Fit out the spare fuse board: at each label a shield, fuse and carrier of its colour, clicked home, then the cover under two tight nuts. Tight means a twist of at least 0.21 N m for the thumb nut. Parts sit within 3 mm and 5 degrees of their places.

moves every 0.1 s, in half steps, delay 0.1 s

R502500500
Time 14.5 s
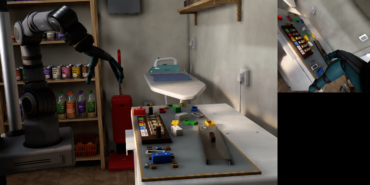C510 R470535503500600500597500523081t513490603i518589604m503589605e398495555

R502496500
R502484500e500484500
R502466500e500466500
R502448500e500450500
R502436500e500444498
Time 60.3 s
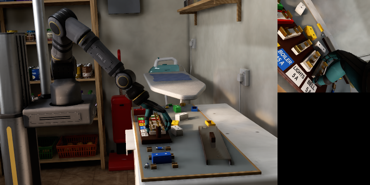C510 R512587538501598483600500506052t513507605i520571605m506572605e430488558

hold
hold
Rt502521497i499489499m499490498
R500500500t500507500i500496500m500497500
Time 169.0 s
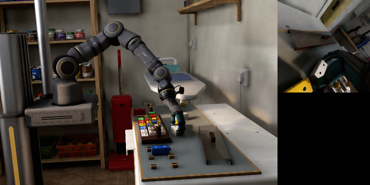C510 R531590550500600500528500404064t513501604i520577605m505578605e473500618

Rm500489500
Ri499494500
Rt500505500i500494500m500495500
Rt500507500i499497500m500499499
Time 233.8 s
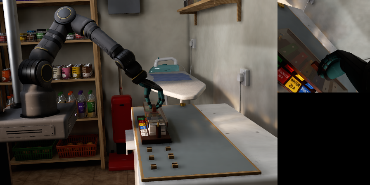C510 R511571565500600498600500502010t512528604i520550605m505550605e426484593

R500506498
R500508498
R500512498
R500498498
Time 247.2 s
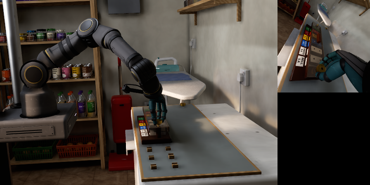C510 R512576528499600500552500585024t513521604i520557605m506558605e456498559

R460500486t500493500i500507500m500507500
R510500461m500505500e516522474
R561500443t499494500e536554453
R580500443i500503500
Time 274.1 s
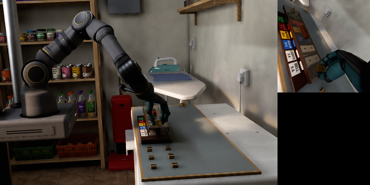C510 R512577528501600500588499548019t511523604i520555605m504555605e450490566

R500498498500518500500
R500498498500514500500
R500500498500512500500
R500500498500510500500
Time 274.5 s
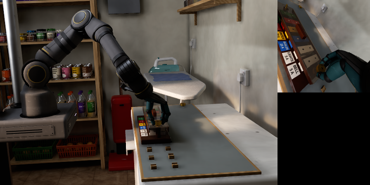C510 R512577528500600500592500539019t511523604i520555605m504555605e449489568

R500500498500510500500
R500500498500508500500t507527489
hold
R500500498500504500500
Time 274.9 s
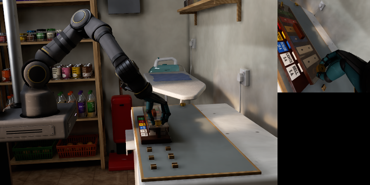C510 R512577528500600500594500534019t511523604i520555605m504555605e448489568

hold
hold
hold
R500498498500510500500
R500498498500520500500
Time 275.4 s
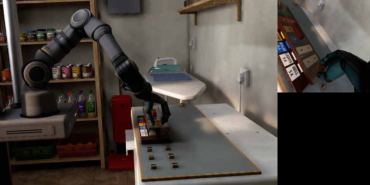C510 R512577528500600500594500533019t511523604i520555605m504555605e448489569

R500498498500528500500
R500500498500530500500t508527489
R500500498500530500500
R500500498500530500500e490498523
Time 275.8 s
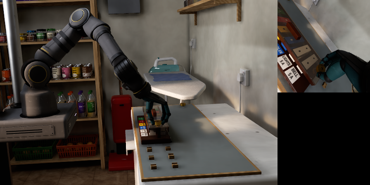C510 R512577528500600500598500522019t511523604i520555605m505555605e446488570

R500498498500522502500
hold
hold
hold
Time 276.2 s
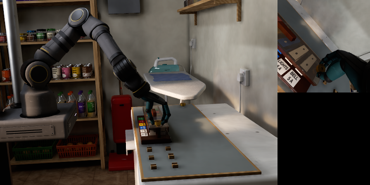C510 R512577528500600500600500509019t511523604i520555605m505555605e445487573

hold
Rt507521493i498489497m500489496
Rt503507499i499496499m500496499
R500496498t500499500i500501500m500501500
Rt500499500i500501500
R498496498t500499500i500502500m500502500
Rt500498500i500502500m500502500
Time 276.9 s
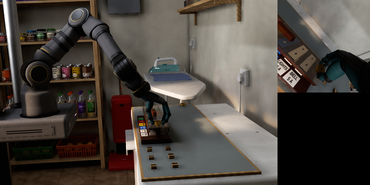C510 R512576528500600500600500508023t511521604i521557605m505556606e445487573

Rt501494500i499505500m500506500
Rt501492500i499510500m500508500
Rt502493500i499508500
Rt501496500i500504500
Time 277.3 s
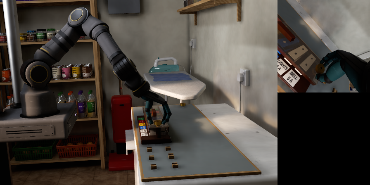C510 R512576527500600500600500508033t511517604i520562605m505561606e445487573

Rm501502500
R502500500500482500500i500499500
R502500500500462500500
R500500498500438500500
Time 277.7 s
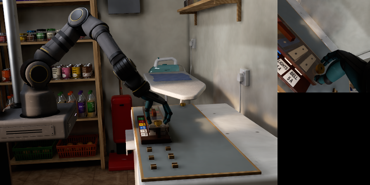C510 R512576528500600500600500510041t512513604i520566605m505566606e445487573

R500500498500422498500
R500500500500420498500
R500502500500428500500e532532460
R500504500502448500500
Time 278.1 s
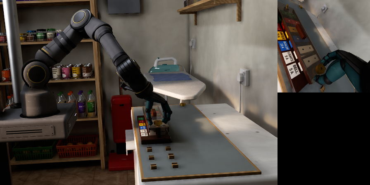C510 R512576528500600500589500546041t512512604i520566605m506566606e449490566

hold
hold
hold
hold
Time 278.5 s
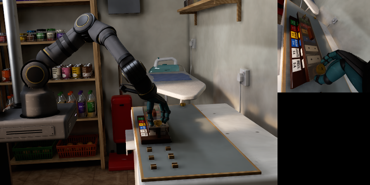C510 R512577528500600501576500564041t512512604i520566605m506566606e452493563

Rt501502501i500498500m500497500
Rt501505501i500495500m500494500
R498498500t500505500i500495500
Rt500505500i500494500m500494500
Rt500506500i500494500m500494500
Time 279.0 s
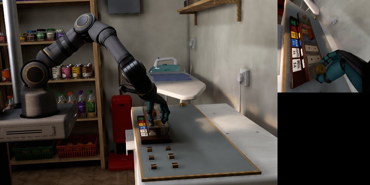C510 R512577528500600501576500565033t513516605i520562606m506561606e452493563

Rt500505500i500494500m500494500
Rt500505500i500494500m500496500
Rt500506500i500494500m500499499
Rt501509498i499496499m499494498
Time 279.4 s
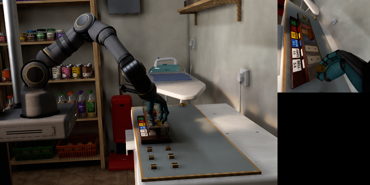C510 R512576528500600501576499564023t513521605i520555606m506557606e452493563

Rt502520493i498491496m499489495
Rt502522492i498490496m499487495
Rt502522492i498488496m500487495
hold
Rt502521493
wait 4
R500500498500508500500
R500500498500518500500
R500500498500524500500
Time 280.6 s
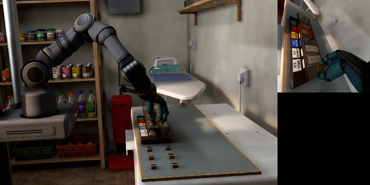C510 R512577528500600501577500564020t513523605i520555605m506556605e452493563

R502498498500528500500t503523492m499487495
R502500498500528500500t504526490i498487496m499485494
R502500498498528500500t505528488i498485495m499484493
R503500496500528500500t506530488m499483493
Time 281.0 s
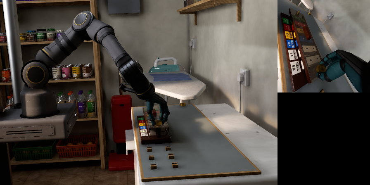C510 R512577528500600501585500553020t511523604i520554605m506556606e450491565

R503498496500530500500
R503498496500530500500t508530488
R501500496500530500500e491492521
R501500496500528500500
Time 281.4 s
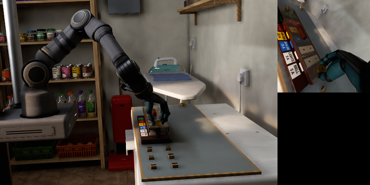C510 R512577528500600501592500539019t508523604i522553605m506556606e448489567

R501500496500528500500t511530487
R503500496500524500500
R501498494500520500500t513530487m498482492
R503498494500514500500
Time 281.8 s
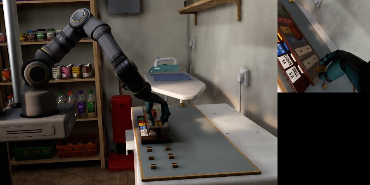C510 R512577528500600501597500526018t507523604i522553605m506556606e447488570

R501498494498512500500t514530487i496486495
R501500496498512500500
R501500496500512500500
hold
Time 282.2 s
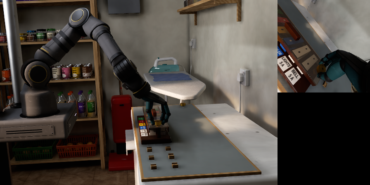C510 R512577528500600500598499520018t512523604i522552605m505556606e446487571

hold
Rt494522490
Rt492510496i498491496m500486494
Ri498490496
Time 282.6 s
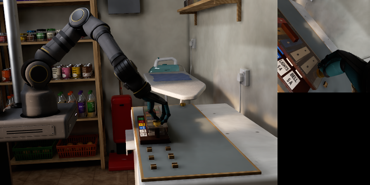C510 R513577529500600501599499516000t524543598i519547604m504550604e446487572

R498498490
Rt492505499i499492498m500489496
Rt491500501i500495499m501491497
R496496489t490497502i500497499m501493497
R496492489t490494503i500498500m501495498
R496486489t490493503i500499500m500496498
R496478489t490493503m500496499
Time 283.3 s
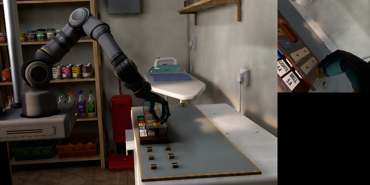C510 R513576529500600501599499516000t524541600i519547605m505549605e445487572

R497472491
R497466491t490494502
R499472494
Rt497497501
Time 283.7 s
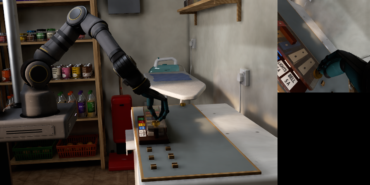C510 R512573528500600501599499515000t516535602i519547605m505546605e444485572

R500500500
hold
hold
hold
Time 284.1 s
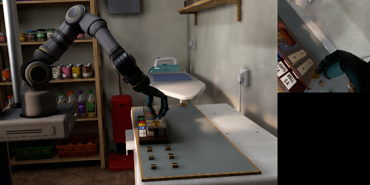C510 R512571528500600501599499515001t513532603i519546605m505546604e443485571

hold
Rt499498501i501501501m500501501
Rt499495501i501505501m500506501
Rt500490501i501511501m500512501
Rt500485500i500515500m500516500
Rt500485500i500515500m500515500
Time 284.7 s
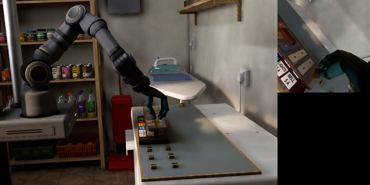C510 R512572528500600501599499516010t513528604i520550605m505551605e443485571

hold
hold
hold
hold
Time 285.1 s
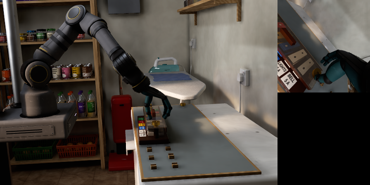C510 R512571528500600501599499516038t512514604i520565606m505565605e443485572

hold
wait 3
R500500498500484500500
R499500496500466500500
R495500495500446500500
